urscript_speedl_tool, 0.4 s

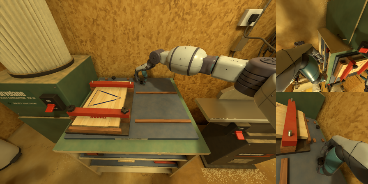R 25 425 654, 0 100 0, -74 0 67, 50, tips 21 23 153, 30 93 154, 6 93 154. L -474 344 38, 86 0 51, 0 -100 0, 45, tips 21 -25 153, 30 -90 154, 6 -90 155. Base. Head 0 40. Camera 1256, 0 64 77, 100 0 0

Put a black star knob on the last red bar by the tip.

speedl(in_tool([-0.001, 0.000, 0.011, 0.00, 0.00, 0.00]), a=5) # right
rq_move(148) # right
set_thumb([0.000, 0.000, 0.000]) # right
set_index([0.000, 0.000, 0.000]) # right
set_middle([0.000, 0.000, 0.000]) # right
speedl(in_tool([0.000, 0.000, 0.000, 0.00, 0.00, 0.00]), a=5) # left
rq_move(158) # left
set_thumb([0.000, 0.000, 0.000]) # left
set_index([0.000, 0.000, 0.000]) # left
set_middle([0.000, 0.000, 0.000]) # left
set_base([0.000, 0.000, 0.000])
set_head([0.00, 0.00])
